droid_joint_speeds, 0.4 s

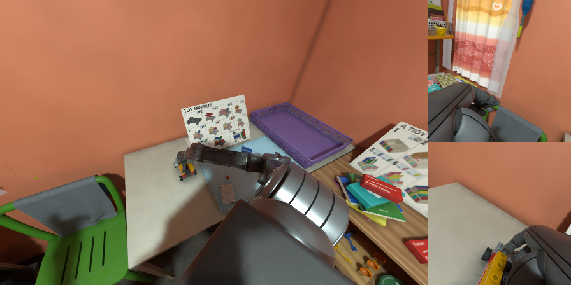R joints 11 50 -27 107 24 -58 63, 519 -292 842, 13 23 -97, 93 -36 4, 41, tips 12 3 104, 12 74 105, 5 38 52, -8 36 47, -18 35 43. L joints -23 68 56 128 89 -65 68, 427 345 1199, 35 -72 -60, -90 -43 -1, 81, tips 13 10 103, 18 -89 104, 3 -89 105, -11 -90 102, -24 -88 86. Torso joints 752. Base. Head -50 44. Camera 105 -62 1427, 47 -55 -69, -76 -65 0

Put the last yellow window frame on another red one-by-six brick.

[0.00, -0.01, 0.00, -0.01, -0.01, 0.01, 0.00, 0.68, 0.000, 0.000, 0.000, 0.000, 0.000, 0.000, 0.000, 0.000, 0.000, 0.000, 0.000, 0.000, 0.000, 0.000, 0.000, 0.00, 0.00, 0.00, 0.00, 0.00, 0.00, 0.00, 0.00, 0.000, 0.000, 0.000, 0.000, 0.000, 0.000, 0.000, 0.000, 0.000, 0.000, 0.000, 0.000, 0.000, 0.000, 0.000, 0.000, 0.000, 0.000, 0.000, 0.00, 0.00]
